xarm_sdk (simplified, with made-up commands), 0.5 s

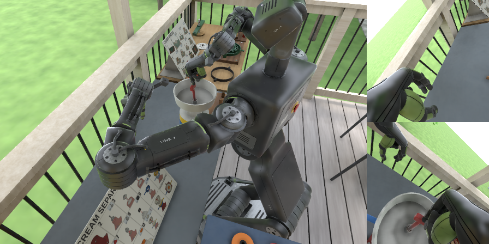R 335 11 375, 0 0 -100, 95 32 0, 0, tips 21 44 80, 17 47 124, 6 44 75, -10 40 66, -23 38 60. L 424 257 311, -1 0 -100, -98 18 1, 33, tips 15 -22 124, 23 -70 125, 6 -71 125, -10 -40 66, -21 -39 60. Base. Camera -175 636 964, 47 -51 -72, -74 -67 -1
right.set_servo_cartesian([335.3, 11.2, 374.6, -180.0, -0.1, 108.9])
right.set_gripper_position(0)
right.move_thumb(21.2, 44.1, 80.2)
right.move_index(17.4, 46.8, 124.1)
right.move_middle(6.0, 43.5, 74.6)
right.move_ring(-10.0, 40.3, 66.1)
right.move_little(-22.6, 38.3, 60.2)
left.set_servo_cartesian([423.6, 257.4, 310.5, 179.5, -0.2, -100.6])
left.set_gripper_position(297)
left.move_thumb(14.8, -22.3, 124.3)
left.move_index(23.4, -70.4, 124.9)
left.move_middle(6.0, -71.1, 125.2)
left.move_ring(-10.0, -40.0, 65.8)
left.move_little(-21.0, -38.7, 60.0)
base.move(0.0, 0.0, 0.0)

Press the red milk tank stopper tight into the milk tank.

right.set_servo_cartesian([340.1, 11.5, 374.2, -180.0, -0.1, 108.8])
right.move_thumb(21.6, 44.6, 80.3)
right.move_index(17.4, 47.3, 124.3)
right.move_middle(6.1, 43.4, 74.8)
right.move_ring(-10.0, 40.4, 66.0)
right.move_little(-22.2, 38.4, 60.6)
left.set_servo_cartesian([423.4, 257.2, 310.7, 179.5, -0.2, -100.6])
left.set_gripper_position(298)
left.move_thumb(14.9, -22.3, 124.4)
left.move_index(23.5, -70.4, 125.0)
left.move_middle(5.9, -71.9, 125.1)
left.move_ring(-10.0, -40.2, 64.9)
left.move_little(-20.7, -38.6, 60.1)
base.move(0.2, 0.0, 0.0)
